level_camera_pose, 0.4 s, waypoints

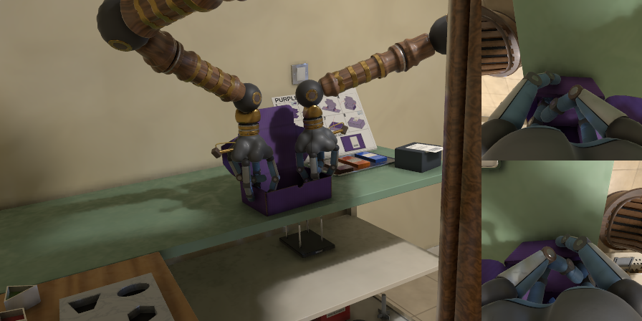R 219 410 1219, 9 99 4, -37 8 -92, 0, tips 0 36 121, 4 -8 176, 0 27 179, -24 5 182. L -1 399 1126, -3 100 -1, -97 -3 24, 0, tips 0 -35 122, 16 -1 179, -4 -41 182, -41 -5 186. Base. Camera 1299, -2 25 97, 100 9 0
R555602555509599504463508408000t500500500i500500500m500500500r500500500 L500600532497600499403497524000t500500500i500500500m500500500r500500500 B500500500

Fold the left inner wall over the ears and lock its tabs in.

R555603555509600503463507407000t500493503i498500500r506500498 L500600531494600497403495524000t500500499i500500501m500501500r508501496
